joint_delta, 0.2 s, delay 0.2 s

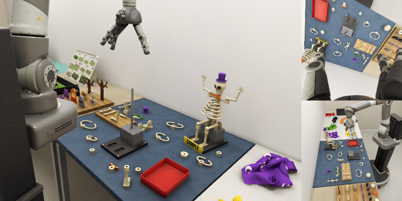R joints -18 7 -29 99 -23 89 -128, 527 -67 479, 0 0 -100, 0 100 0, 152, tips 0 -93 176, 30 125 157, 0 90 178, -30 125 157. Torso joints 833. Base. Camera -388 -606 636, 85 38 -37, 43 -90 5

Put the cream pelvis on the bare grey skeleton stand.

R500498500502499499501500t500500500i500501500m500500500r500501500 B562493363
